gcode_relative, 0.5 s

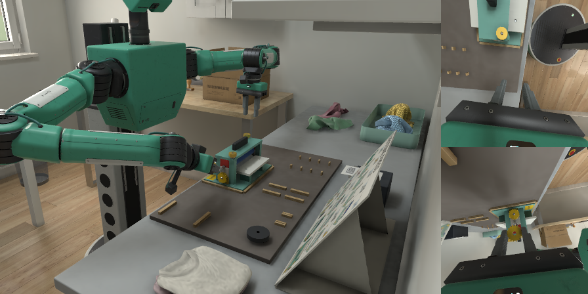R 483 -197 116, 0 85 -53, -100 0 1, 31. L 422 196 186, -1 0 -100, -100 8 0, 36. Base. Camera 998 -1008 546, -48 80 -36, 86 51 1

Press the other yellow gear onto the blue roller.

T1 G91 G1 X-1.0 Y24.5 Z-23.1 A0.7 B0.0 C0.0 S0.0
T2 G91 G1 X0.2 Y0.4 Z-0.2
